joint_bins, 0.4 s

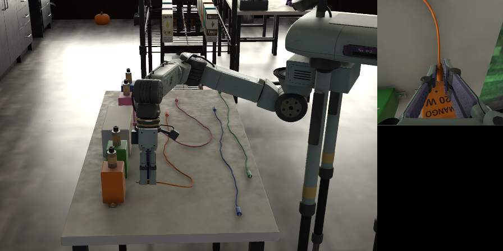R joints -17 107 -86 84 109 -83 74, 474 542 64, -8 21 -97, -48 85 22, 11. Torso joints 581. Base. Camera -204 1655 793, 41 -82 -40, -90 -44 0

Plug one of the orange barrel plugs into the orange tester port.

129 127 123 123 129 131 121 0 128 128 128 128
